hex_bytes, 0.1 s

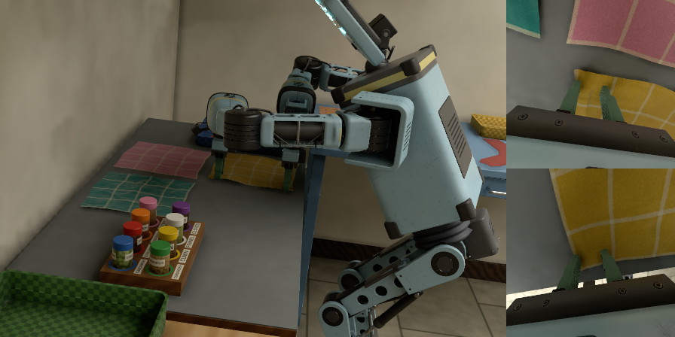R 177 707 1767, 0 100 0, 9 0 100, 35. L -31 707 1803, -1 100 0, 11 0 99, 33. Base. Camera 720, 4 35 94, 99 -11 0

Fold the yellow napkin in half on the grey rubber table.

7FF8128007E9809800BAE80481E800800800800BAB800800800
